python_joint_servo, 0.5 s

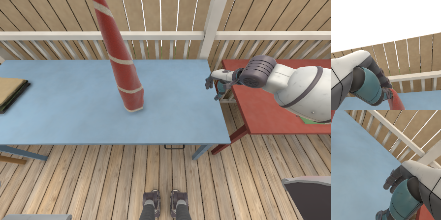R joints 58 69 -58 128 48 -61 42, 570 -253 993, 0 0 -100, 95 31 0, 60, tips 21 18 153, 30 98 154, 6 98 155. L joints 85 52 -30 128 57 -103 73, 616 222 1429, 34 -29 -90, -92 -29 -26, 0, tips 20 -46 154, 30 -62 155, 5 -61 154. Torso joints 540. Base. Head 0 58. Camera 135 0 1503, 53 0 -85, 0 -100 0
right.servo_j([1.018, 1.211, -1.019, 2.232, 0.831, -1.061, 0.741])
right.gripper.move(0.060)
right.move_thumb(0.021, 0.018, 0.153)
right.move_index(0.030, 0.098, 0.154)
right.move_middle(0.006, 0.098, 0.155)
left.servo_j([1.484, 0.900, -0.523, 2.229, 0.989, -1.790, 1.275])
left.gripper.move(0.000)
left.move_thumb(0.020, -0.046, 0.154)
left.move_index(0.030, -0.062, 0.155)
left.move_middle(0.005, -0.061, 0.154)
torso.move(0.540)
base.move(0.000, 0.000, 0.000)
head.move(0.001, 1.012)

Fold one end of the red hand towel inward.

right.move_thumb(0.022, 0.018, 0.153)
left.move_thumb(0.026, -0.083, 0.136)
left.move_index(0.028, -0.036, 0.142)
left.move_middle(0.007, -0.050, 0.148)
head.move(0.002, 1.012)
